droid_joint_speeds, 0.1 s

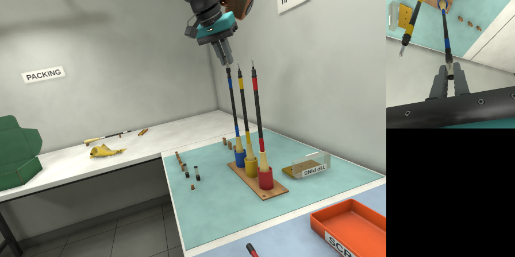R joints -32 -1 89 -1 66 2, 637 354 1102, 38 22 -90, -51 86 0, 12. Base. Camera 293 -201 1092, 31 91 -28, 91 -37 -20

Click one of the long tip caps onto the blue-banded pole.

[0.00, 0.00, 0.06, 0.00, -0.05, 0.00, 1.00, 0.000, 0.000, 0.00]
